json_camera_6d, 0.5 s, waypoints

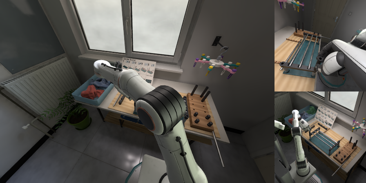R -17 25 688, 21 50 84, 87 30 -39, 17, tips 21 47 175, 34 86 178, 8 85 177, -14 61 80, -31 59 72. Base. Camera 731, 0 -73 -68
{"arm": {"position": [-0.017, 0.025, 0.688], "rotation": [0.446, -0.813, 0.375, 0.871, 0.297, -0.390], "gripper": 0.017, "thumb": [0.021, 0.047, 0.175], "index": [0.034, 0.086, 0.178], "middle": [0.008, 0.085, 0.177], "ring": [-0.014, 0.061, 0.080], "little": [-0.031, 0.059, 0.072]}, "base": [0.000, 0.000, 0.000]}

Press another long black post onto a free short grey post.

{"arm": {"position": [-0.018, 0.002, 0.667], "rotation": [0.446, -0.813, 0.375, 0.871, 0.297, -0.391], "gripper": 0.033, "thumb": [0.021, 0.039, 0.176], "index": [0.034, 0.094, 0.178], "middle": [0.009, 0.093, 0.178], "ring": [-0.014, 0.057, 0.090], "little": [-0.031, 0.057, 0.080]}, "base": [0.000, 0.000, 0.001]}
